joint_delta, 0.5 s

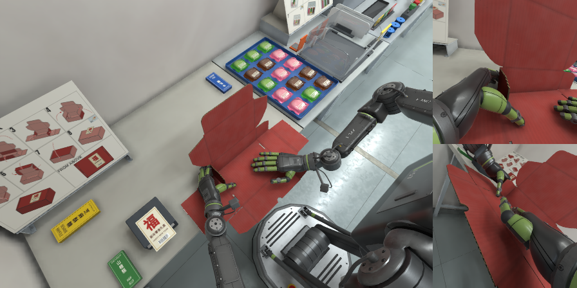R joints 50 31 -109 110 -28 -45 91, 355 36 752, 28 29 -92, 65 65 40, 33, tips 74 92 59, 27 138 103, 4 142 113, -16 139 104, -40 123 85. L joints 3 50 -32 94 131 -10 -35, 473 211 800, 25 -77 -59, -96 -12 -25, 96, tips 27 15 121, 22 -104 124, 4 -107 125, -12 -107 122, -28 -105 102. Torso joints 436. Base. Camera 249 422 1597, 37 -31 -87, -64 -77 0

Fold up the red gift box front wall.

R379435458596396280459509t500500500i500506494m500511489r498505494l500500499 L482475524488492485468500t487506497i500507501m500500500r500501500l500499500
